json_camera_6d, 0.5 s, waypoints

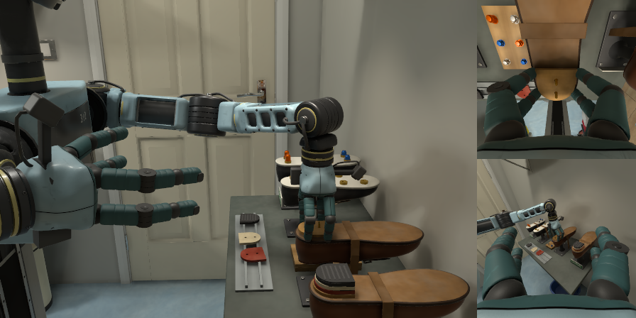R -98 11 458, 68 -18 71, 72 35 -60, 112, tips 19 -66 131, 19 66 131, -19 66 131, -19 -66 131. L 151 133 826, 3 95 31, -2 31 -95, 53, tips 19 34 131, 19 -35 131, -19 -32 131, -19 31 131. Base. Camera 541, -3 -95 -31
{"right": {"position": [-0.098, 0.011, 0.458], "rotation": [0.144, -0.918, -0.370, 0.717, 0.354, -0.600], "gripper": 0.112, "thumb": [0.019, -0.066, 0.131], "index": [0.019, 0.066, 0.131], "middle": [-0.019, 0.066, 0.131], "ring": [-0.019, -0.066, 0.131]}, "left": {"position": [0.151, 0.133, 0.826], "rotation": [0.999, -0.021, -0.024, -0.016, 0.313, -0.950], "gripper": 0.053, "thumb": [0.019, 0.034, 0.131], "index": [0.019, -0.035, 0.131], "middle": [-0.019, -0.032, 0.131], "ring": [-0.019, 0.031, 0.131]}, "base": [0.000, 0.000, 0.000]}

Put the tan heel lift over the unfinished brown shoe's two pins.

{"right": {"position": [-0.097, 0.011, 0.458], "rotation": [0.143, -0.918, -0.369, 0.717, 0.353, -0.601], "gripper": 0.112, "thumb": [0.019, -0.066, 0.131], "index": [0.019, 0.066, 0.131], "middle": [-0.019, 0.066, 0.131], "ring": [-0.019, -0.066, 0.131]}, "left": {"position": [0.146, 0.110, 0.818], "rotation": [1.000, -0.024, -0.016, -0.008, 0.311, -0.950], "gripper": 0.067, "thumb": [0.019, 0.040, 0.131], "index": [0.019, -0.043, 0.131], "middle": [-0.019, -0.041, 0.131], "ring": [-0.019, 0.040, 0.131]}, "base": [0.000, 0.000, 0.000]}
